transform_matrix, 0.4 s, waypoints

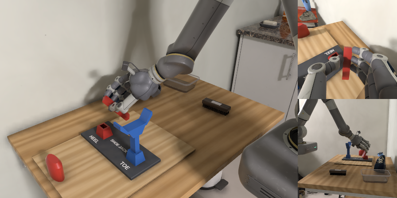R 608 234 130, 59 52 -62, 77 -60 23, 18, tips 0 -22 176, 30 20 178, 0 19 178, -30 19 178. Base. Camera -94 613 588, 70 -52 -49, -60 -80 -1
matrix: 0.259 0.767 0.587 0.608 0.611 -0.600 0.515 0.234 0.748 0.226 -0.624 0.130; gripper: 0.018; thumb: 0.000 -0.022 0.176; index: 0.030 0.020 0.178; middle: 0.000 0.019 0.178; ring: -0.030 0.019 0.178
base: 0.000 0.000 0.000

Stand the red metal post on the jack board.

matrix: 0.130 0.887 0.444 0.608 0.482 -0.448 0.753 0.244 0.866 0.116 -0.486 0.142; gripper: 0.003; thumb: 0.000 0.002 0.166; index: 0.030 0.007 0.173; middle: 0.000 0.005 0.173; ring: -0.030 0.006 0.173
